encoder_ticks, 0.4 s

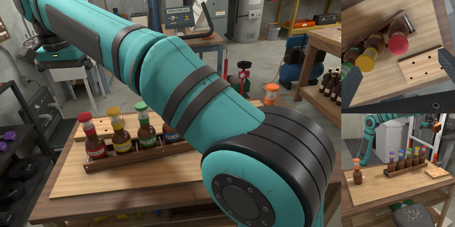R joints -56 11 65 0 103 52, 441 569 299, 0 0 -100, -7 100 0, 110. Camera -32 201 553, 81 18 -56, 15 -98 -8
1407,2174,2792,2045,3225,2641,110

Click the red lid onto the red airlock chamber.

done
